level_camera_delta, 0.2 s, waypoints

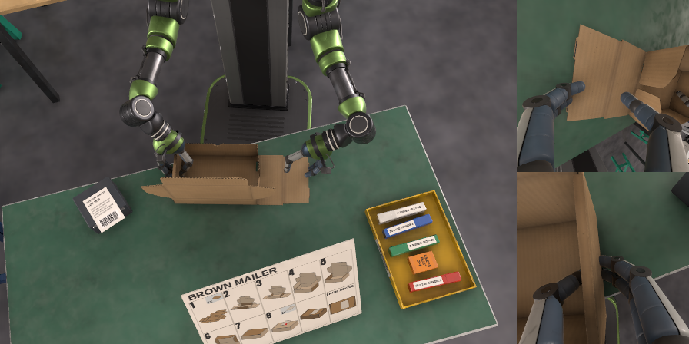R -311 1382 545, 1 89 -46, -100 3 5, 4, tips 0 -19 143, 12 2 146, -12 2 146. L 58 1367 544, -47 85 -21, -86 -50 -9, 60, tips 0 34 145, 12 -33 146, -12 -52 146. Base. Camera 2210, -4 93 37, 100 4 0

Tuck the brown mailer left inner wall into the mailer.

R508502501501507522496t500516493i500484492m500481490 L494504502500500503485t500500500i500500500m500529499 B500500500
